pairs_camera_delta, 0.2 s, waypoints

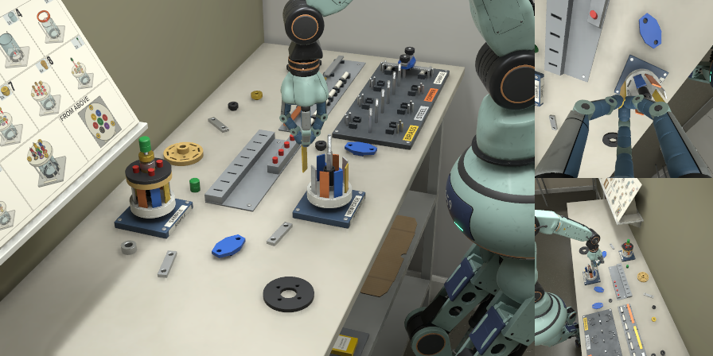R 75 -79 1689, 4 85 53, 87 23 -43, 0, tips 0 -10 146, 5 4 145, -6 4 145. Base. Camera 977, -4 -85 -52

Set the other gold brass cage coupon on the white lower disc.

position x=+17 y=+15 z=-2 rotation rx=-0.3 ry=-6.8 rz=-4.2 thumb thumb_x=+0 thumb_y=+12 thumb_z=-7 index index_x=-14 index_y=-9 index_z=-9 middle middle_x=+14 middle_y=-8 middle_z=-9 | base forward=+0 left=+0 turn_left=+0.0
